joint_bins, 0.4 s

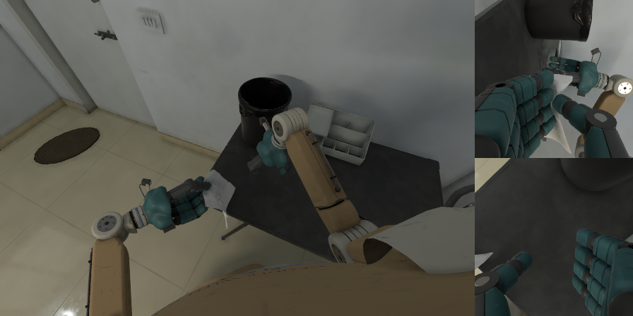R joints 6 12 108 13 -102 91, 456 -287 850, 20 1 -98, 8 -100 0, 69, tips 0 -49 180, 43 46 184, 14 46 184, -14 46 184, -43 46 184. L joints -3 -3 90 78 -79 87, 413 -32 902, 20 -97 -16, 2 -16 99, 0, tips 0 11 180, 43 -10 184, 14 -10 184, -14 -10 184, -43 -10 184. Torso joints 609. Camera 86 -27 1498, 55 -20 -81, -35 -94 0

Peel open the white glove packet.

128 128 128 128 128 128 114 128 128 128 128 128 128 128 128 128 128 128 128 128 128 128 128 128 129 127 128 130 0 128 128 128 128 128 128 128 128 128 128 128 128 128 128 128 128
